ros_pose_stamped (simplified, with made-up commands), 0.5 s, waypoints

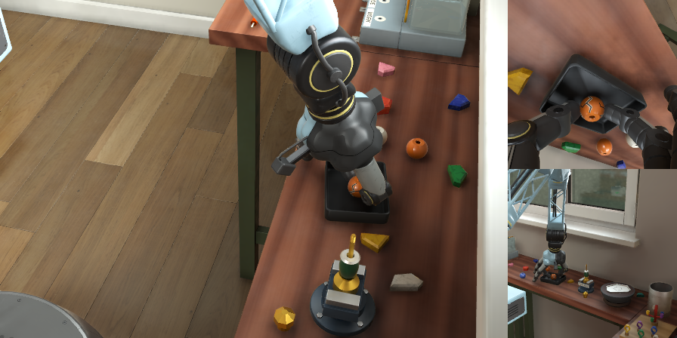R 696 204 32, 26 27 -93, -65 76 4, 27, tips 0 -27 175, 30 97 175, 0 23 178, -30 95 176. Camera 695 -502 688, -16 72 -68, 98 22 0
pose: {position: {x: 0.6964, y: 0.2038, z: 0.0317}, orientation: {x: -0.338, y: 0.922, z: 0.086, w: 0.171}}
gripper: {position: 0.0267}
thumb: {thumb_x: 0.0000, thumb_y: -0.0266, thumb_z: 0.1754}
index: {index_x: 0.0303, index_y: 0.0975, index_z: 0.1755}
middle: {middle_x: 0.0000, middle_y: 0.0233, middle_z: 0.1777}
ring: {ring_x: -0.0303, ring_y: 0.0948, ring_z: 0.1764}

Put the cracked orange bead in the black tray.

pose: {position: {x: 0.6964, y: 0.2041, z: 0.0295}, orientation: {x: -0.337, y: 0.922, z: 0.085, w: 0.171}}
gripper: {position: 0.0118}
thumb: {thumb_x: 0.0000, thumb_y: -0.0205, thumb_z: 0.1738}
index: {index_x: 0.0303, index_y: 0.0971, index_z: 0.1757}
middle: {middle_x: 0.0000, middle_y: 0.0139, middle_z: 0.1747}
ring: {ring_x: -0.0303, ring_y: 0.0947, ring_z: 0.1764}
